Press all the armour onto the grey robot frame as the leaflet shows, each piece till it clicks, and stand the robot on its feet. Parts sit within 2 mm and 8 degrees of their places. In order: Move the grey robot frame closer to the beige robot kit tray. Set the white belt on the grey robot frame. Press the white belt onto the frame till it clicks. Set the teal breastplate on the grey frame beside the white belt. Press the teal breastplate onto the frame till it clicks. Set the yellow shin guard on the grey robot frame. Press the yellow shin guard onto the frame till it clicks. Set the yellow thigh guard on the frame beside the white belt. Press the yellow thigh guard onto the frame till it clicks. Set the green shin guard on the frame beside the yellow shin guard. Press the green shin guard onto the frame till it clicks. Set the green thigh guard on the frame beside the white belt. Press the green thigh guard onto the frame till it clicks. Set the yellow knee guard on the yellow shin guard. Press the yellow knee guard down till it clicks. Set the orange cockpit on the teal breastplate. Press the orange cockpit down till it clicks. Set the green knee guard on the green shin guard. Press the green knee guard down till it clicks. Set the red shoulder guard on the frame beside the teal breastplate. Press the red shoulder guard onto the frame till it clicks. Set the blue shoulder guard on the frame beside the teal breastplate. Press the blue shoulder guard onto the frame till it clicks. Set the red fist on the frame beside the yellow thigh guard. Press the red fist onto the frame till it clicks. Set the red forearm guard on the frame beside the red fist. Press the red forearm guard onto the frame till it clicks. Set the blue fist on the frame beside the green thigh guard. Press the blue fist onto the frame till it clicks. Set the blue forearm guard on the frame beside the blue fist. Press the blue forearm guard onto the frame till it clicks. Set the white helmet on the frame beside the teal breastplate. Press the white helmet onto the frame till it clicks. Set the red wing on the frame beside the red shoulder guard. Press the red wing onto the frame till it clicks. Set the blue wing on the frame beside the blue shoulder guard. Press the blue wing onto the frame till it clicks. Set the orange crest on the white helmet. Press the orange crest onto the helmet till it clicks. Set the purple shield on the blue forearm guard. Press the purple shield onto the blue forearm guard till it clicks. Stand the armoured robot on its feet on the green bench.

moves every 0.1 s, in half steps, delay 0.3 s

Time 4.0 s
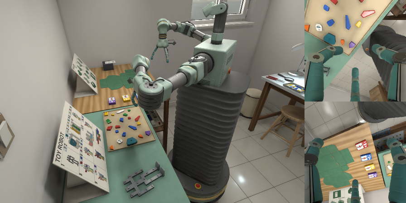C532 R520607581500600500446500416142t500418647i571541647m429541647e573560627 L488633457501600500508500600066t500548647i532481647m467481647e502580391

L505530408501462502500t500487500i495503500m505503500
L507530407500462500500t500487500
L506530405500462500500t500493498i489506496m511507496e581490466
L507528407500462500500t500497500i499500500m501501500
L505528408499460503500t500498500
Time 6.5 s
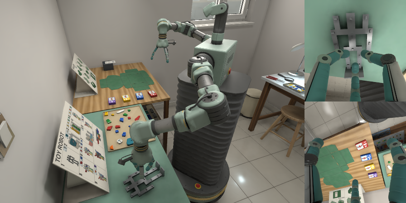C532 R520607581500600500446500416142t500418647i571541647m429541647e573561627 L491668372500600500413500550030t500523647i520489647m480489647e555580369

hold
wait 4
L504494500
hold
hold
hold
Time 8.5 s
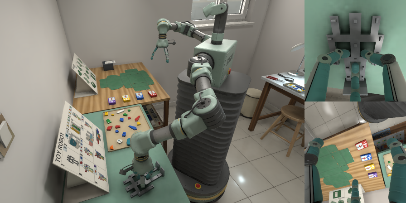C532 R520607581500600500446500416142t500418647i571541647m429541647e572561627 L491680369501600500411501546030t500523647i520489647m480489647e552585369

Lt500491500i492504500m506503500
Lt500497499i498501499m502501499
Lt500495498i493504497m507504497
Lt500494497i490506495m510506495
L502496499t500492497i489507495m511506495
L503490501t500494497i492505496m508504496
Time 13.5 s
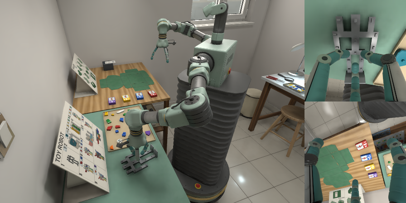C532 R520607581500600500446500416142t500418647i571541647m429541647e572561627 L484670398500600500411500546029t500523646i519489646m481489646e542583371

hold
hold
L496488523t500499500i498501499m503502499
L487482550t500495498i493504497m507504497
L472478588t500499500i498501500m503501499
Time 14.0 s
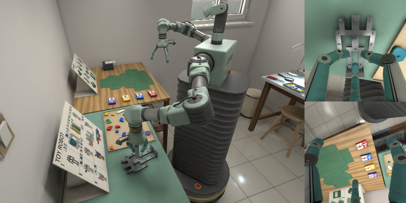C532 R520607581500600500446500416142t500418647i571541647m429541647e572561627 L484667398500600500411501546030t500523646i520489646m480489647e543582370

L462482618t500496499i494503498m506503498
L457488637t500502502i503498502m496498502
L454494647t500502501
L454496651
L454496651
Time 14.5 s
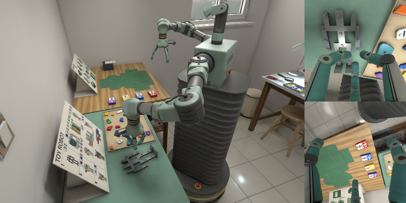C532 R520607581500600500445500416142t500418647i571541647m429541647e572561627 L479664411500600500411501546020t500519645i515491645m486491645e536582372

L454496651501498502500
L454496651
L454496651e373496608
L452496652e379492618
L452496652
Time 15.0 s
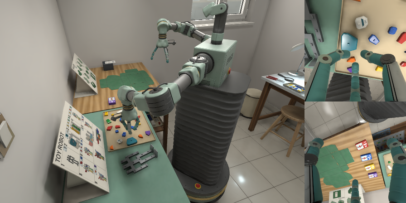C532 R520607581500600500445500416142t500418647i571541647m429541647e572561627 L469664440500600499411501546027t500522647i518489647m481489647e510582384

L452496652
L454496651
L454496651
L454498651
L453502649
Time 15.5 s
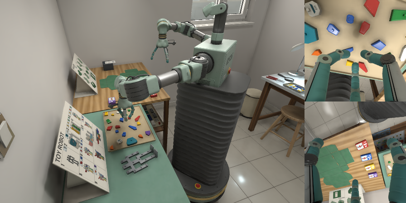C532 R520607581500600500445500416142t500418647i571541647m429541647e572561627 L459664469500600499411500545028t500522647i518489647m481489647e487582406

L457516643
L461528631
L470542600
L481546566
L493534533
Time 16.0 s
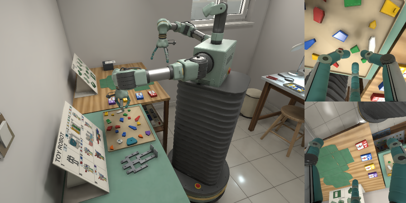C532 R520607581500600500445500416142t500418647i571541647m429541647e572561627 L449665498500600499411501545028t500522647i518489647m481489647e474583433

hold
L501504504
hold
hold
hold
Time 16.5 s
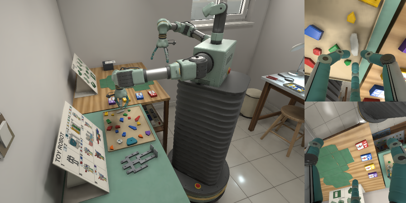C532 R520607581500600500446500416142t500418647i571541647m429541647e572561627 L446673509500600500411500545028t500522647i518489647m481489647e471588448

L504510499500498500500
L505522496
L507530495
L505530496
L504526499
L502520499
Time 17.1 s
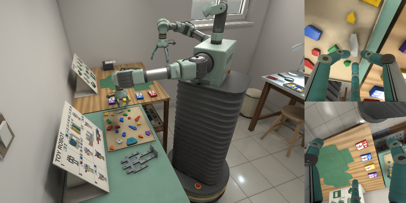C532 R520607581500600500445500416142t500418647i571541647m429541647e572561627 L446674509500600500411500545028t500522647i518489647m481489647e471589448

hold
hold
hold
Lt500496500i497502500m504502500
Lt500495500i496503500
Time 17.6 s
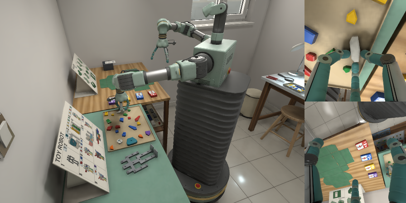C532 R520607581500600500445500416142t500418647i571541647m429541647e572561627 L446679509500600500410500544028t500522647i518489647m481489647e471593449

Lt500495500m505503500
L502500499t500500499i500501500m505503500
Lt500501500m505503500
Lt500496499i495503498m504502498
Lt500493498i492504496m506504496
Li492504497
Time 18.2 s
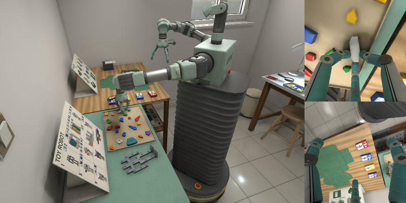C532 R521607581500600500445500416142t500418647i571541647m429541647e572561627 L446679509500600500410500545022t500519647i517490647m483490647e471593449

Lt500495498
hold
hold
Li495505497
L502498499
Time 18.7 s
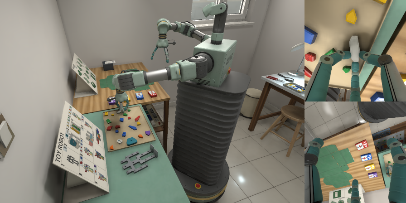C532 R520607581500600500446500416142t500418647i571541647m429541647e572561627 L446680509500600500410500544019t500518646i515490647m485491646e471593449

L502494499
L502488499m506502498
L502478499i495505498m505501499
L504470499t500496499i496504498m504501499
L504474499
Li495504498
Lt500496498
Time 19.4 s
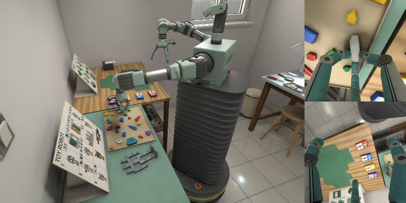C532 R520607581500600500446500416142t500418647i571541647m429541647e572561627 L446678509500600500410500544020t500518647i516491647m485491646e471592448

hold
hold
L506472493500506500500e499480496
L511450479500514500500e499464481
L522432446500526500500
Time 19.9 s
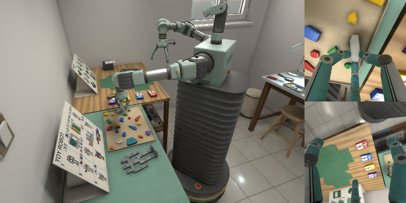C532 R520607581500600500446500416142t500418647i571541647m429541647e572561627 L446676509500600500410500544020t500518647i516491647m486491647e471591448

L534432411500536500500
L545448379500542500500
L551466362500548500500
L555484354500552500500
L555492354498556501500t500495498i493504497
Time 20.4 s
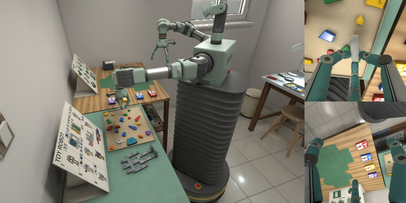C532 R520607582500600500446500416142t500418647i571541647m429541647e572561627 L449667500500600500417500556020t500518647i516491647m486491647e472584440

L556496353498558501500t500496498i494504497m502502498
L556496353498560501500
L556498353500562500500
L556498353500564500500m504502499
L556498353500566500500t500495498
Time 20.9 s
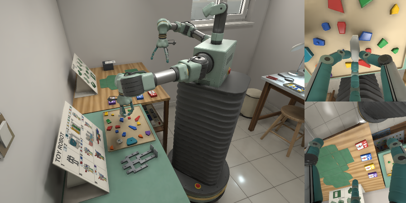C532 R520607581500600500446500416142t500418647i571541647m429541647e572561627 L458664475499600500439499579020t500518647i516490647m485491647e483580413

L556496353498566501500i494505497m505502499
L556496351498566501500
L556496353501564502500i493505497
L556498351500562500500e644516422
L556498351500558500500e641514436
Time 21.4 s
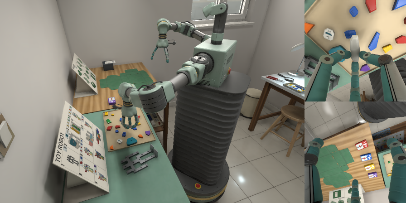C532 R520607581500600500446500416142t500418647i571541647m429541647e573561627 L470664443499600501482499598020t500518646i516491647m485491647e504582388

L554502352500556500500
L555508356500554500500
L552526364501550502500
L547542379499548503500e575492483
L533554410499536503500e544502491
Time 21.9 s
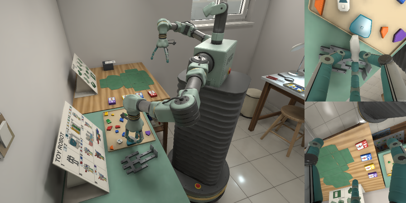C532 R520607581500600500446500416142t500418647i571541647m429541647e573561627 L480664415499600502522498598020t500518646i516491647m485491647e533585373

L521554444498526501500i494504497m503502498e518510497
L511540474t500496498i495504497e498510501
Le498508501
hold
Lm503502499
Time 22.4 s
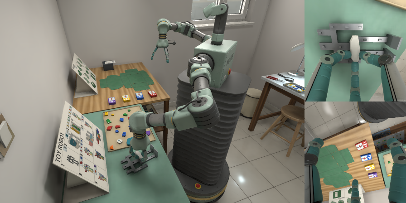C532 R520607581500600500446500416142t500418647i571541647m429541647e573561627 L487673395499600503547498588020t500518646i516491647m485491647e548584370

hold
hold
L500500500501504502500
L500504500501506504500
L501506502
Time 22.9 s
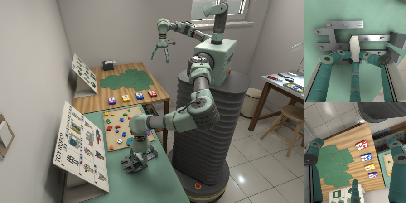C532 R520607581500600500446500416142t500418647i571541647m429541647e572561627 L488675394499600502548499588020t500518646i516491647m485491647e548585370

L501506502
L503504501
L503504501
hold
hold
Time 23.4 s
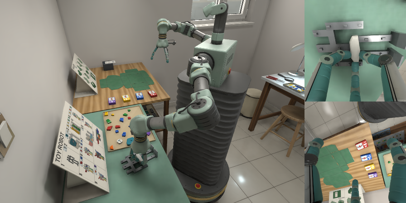C532 R520607581500600500446500416142t500418647i571541647m429541647e572561627 L487676394497600503551499586020t500518646i516491647m485491647e548586370

hold
L503498501
hold
hold
Lt500498499i498503499m502501499
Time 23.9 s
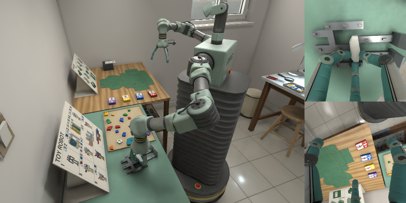C532 R520607581500600500446500416142t500418647i571541647m429541647e572561627 L487677394497600503551499586020t500518646i516490647m485491647e548586370

Lt500501500i500501500m501500500
Lt500502500i501499500m499499500
Lt500502500i502499500m497499500
hold
Lt500501500
L502494499m499499500
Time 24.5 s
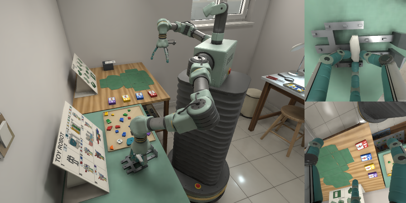C532 R520607581500600500446500416142t500418647i571541647m429541647e572561627 L487677394497600503551499586022t500520646i517490647m484491647e548586370

L502490499m499499500
L502482499i501500500
L503476501
L503476501
hold
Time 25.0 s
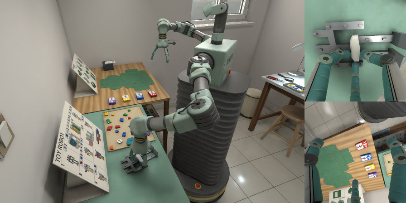C532 R520607581500600500445500416142t500418647i571541647m429541647e572561627 L487677394497600503551499586026t500521646i518489647m482490647e548586370

hold
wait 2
Lt500496500i496502500m504502500
L501498504497500499500i495503500
L498498507t500496500m505502500
L497498510t500496500i495503500m505503500
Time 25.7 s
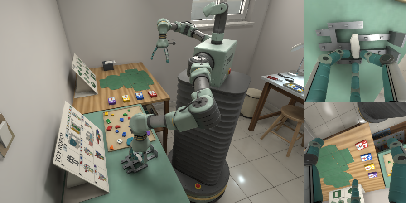C532 R520607581500600500445500416142t500418647i571541647m429541647e572561627 L487674394497600503551499586027t500521646i519489647m481489647e549585370

L495498510497500499500t500496500i495503500m505503500
L495496510t500496500i495503500m505503500
L496496512499500496500t500496500i495503499m505503499
L495496515t500496500i494503499m505503499
L493498516t500496500i495503500m505503500
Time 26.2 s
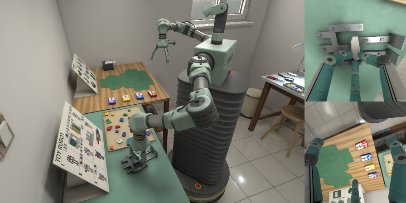C532 R520607581500600500446500416142t500418647i571541647m429541647e572561627 L486674395498600501551500586012t500514646i512493647m488493647e547584370

L493498516497500499500t500495500i496502500
L495502510t500495500i496502500m504502500
L498508507t500495500e484506504
L501514504t500497498i494503497m505503497e489514504
L503518501t500495497i493504496m508504496e493514503
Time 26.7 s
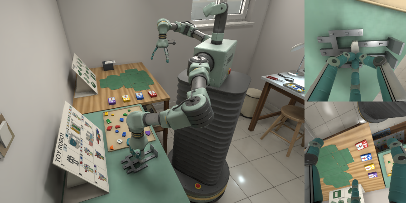C532 R520607581500600500446500416142t500418647i571541647m429541647e572561627 L485674398500600501551499586001t500509647i507496647m493496647e543584370

L504524500e488508503
L504528500t500495498m508504497e486506503
L504528500t500491496i488507493m513507493e488506503
L504526500t500480488i475514481m526514481e493510503
L504516500t500472480i465520467m536520467
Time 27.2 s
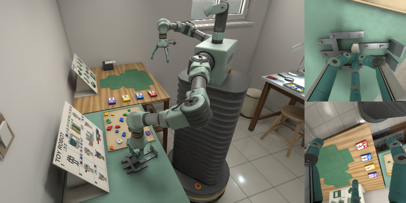C532 R521607581500600500446500416142t500418647i571541647m429541647e572560627 L484675399499600500551501586000t500508647i505497647m493497647e541585371

L506506498t500472479i465521466m536520466
L506490498t500473480
L506476500
L506456500
L507440502
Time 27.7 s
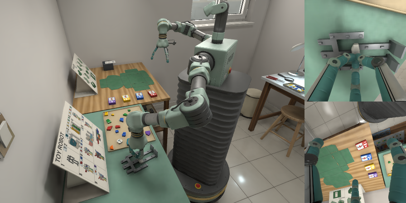C532 R521607582500600500445500416142t500418647i571541647m429541647e572561627 L484675399499600499551501586000t500506646i504496646m494497646e541585371

L507448502
L504468500
hold
Li467521466
Lt500479485i472518475m529517475
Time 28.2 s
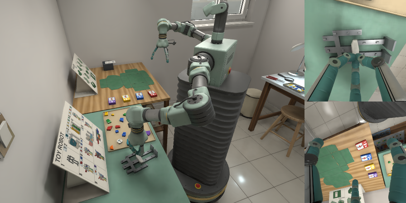C532 R520607581500600500445500416142t500418647i571541647m429541647e573560627 L485668399500600500551500586000t500506646i504497646m494497646e544583370

Lt500485490i479514483m522513483
L501492504t500489492i483511486m518510486
L498486507t500506497i501500495m500500495e494504500
L493482516500494500500t500523500i522488500m479488500e486504503
L486484525500480500500t500527501i530483501m471483501e480508504
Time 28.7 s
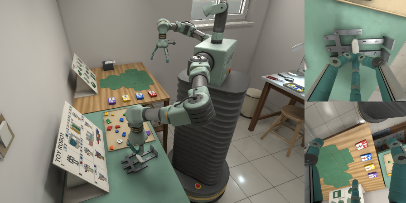C532 R520607581500600500446500416142t500418647i571541647m429541647e572560627 L484667399500600500551500586000t500507646i505497646m494498646e544582370

L479484534500462500500t500526502i527484503m474484503e467512509
L472488543500446500500i515491501m485491501e457512510
L468490551500434500500t500506500m495496500e449514513
L465492554500424500500t500501500i501499500m499499500e441518519
L462494558500418500500m501500500
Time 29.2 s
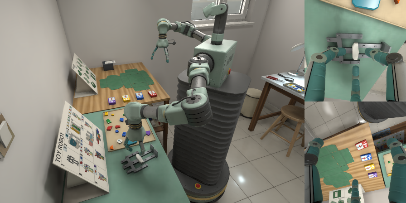C532 R520606581500600500446500416142t500418647i571541647m429541647e573561627 L483665402500600500544500590049t500533646i529484647m471485647e542583371

L461496558500414500500t500499500i499500500m501500500
L462502558500414500500
L464508557500416500500m501500500
L467516554500420500500t500499500i499501500m501500500
L471522548501424502500
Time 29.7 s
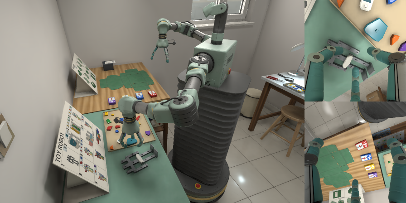C532 R520607581500600500446500416142t500418647i571541647m429541647e572561627 L475664412500600500496500600060t500538646i533481647m467482647e531586374

L480528536501436502500
L486528525501450502500
L493526516500468500500
L497522508
L500516504
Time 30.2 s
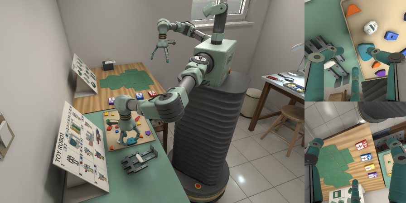C532 R520607581500600500446500416142t500418647i571541647m429541647e573561627 L468668422500600500442500582058t500537646i532482647m468481647e520586379

hold
L503502501
hold
hold
L504504499
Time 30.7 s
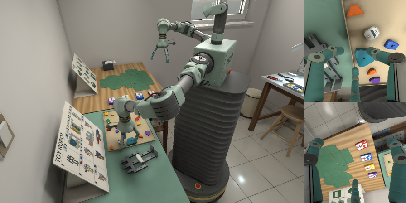C532 R520607581500600500446500416142t500418647i571541647m429541647e573561627 L467673424501600500434500575058t500537646i532482647m468482647e515585381

L506510498
L506518498
L504520500
L503518501
L501514502
L498508505
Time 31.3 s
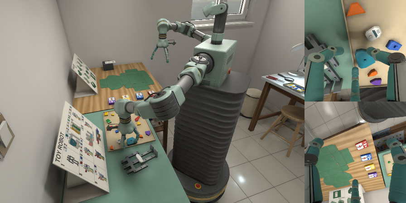C532 R520607581500600500445500416142t500418647i571541647m429541647e573561627 L467675423501600500434500575058t500537646i532482647m468482647e515585381

L492502512
L487498516
L485498517
hold
L497496508
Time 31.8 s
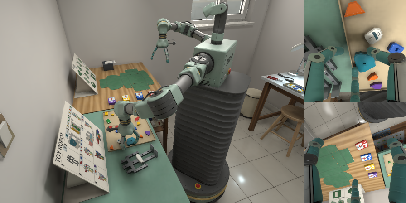C532 R520607581500600500446500416142t500418647i571541647m429541647e573561627 L466678424501600500434500575058t500537646i532482647m468481647e513585382

L501488502
L504480500m501502500
L504472499
L506468498m500501500
L504474499
